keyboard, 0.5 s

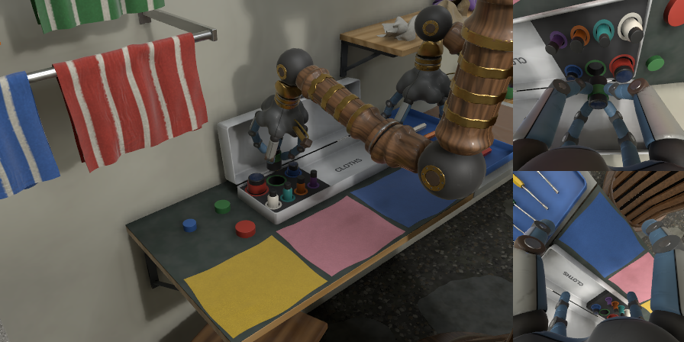R 390 590 1129, 0 100 0, -80 0 -61, 195, tips 0 -110 179, 109 0 179, 0 109 179, -109 0 179. L 19 629 1139, -18 93 33, -31 26 -91, 34, tips 0 27 178, 28 0 179, 0 -27 177, -26 0 178. Base. Camera 1541, -2 52 86, 100 5 0

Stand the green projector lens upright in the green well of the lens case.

L> d5 f31 w5 x15
